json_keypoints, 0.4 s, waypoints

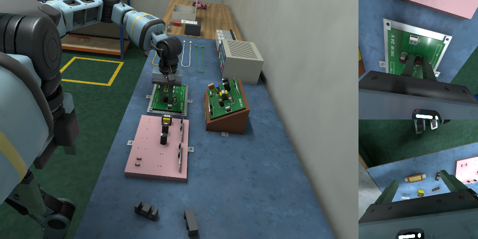R 317 -181 221, 0 0 -100, 0 100 0, 110. L 452 416 16, 0 0 -100, -100 1 0, 22. Base. Camera 499 -446 545, 2 81 -59, 99 5 9
{"right": {"points": [317.3, -181.0, 340.8, 317.3, -245.9, 220.8, 317.3, -115.9, 220.8]}, "left": {"points": [451.2, 415.6, 136.1, 430.8, 416.1, 16.0, 472.6, 415.9, 16.2]}, "base": [0.0, 0.0, 0.000]}

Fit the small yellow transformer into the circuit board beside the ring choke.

{"right": {"points": [317.3, -180.9, 340.9, 317.4, -245.9, 220.9, 317.4, -115.9, 220.9]}, "left": {"points": [451.2, 415.7, 142.8, 430.9, 416.1, 22.7, 472.7, 415.9, 22.9]}, "base": [-0.1, 0.2, 0.000]}
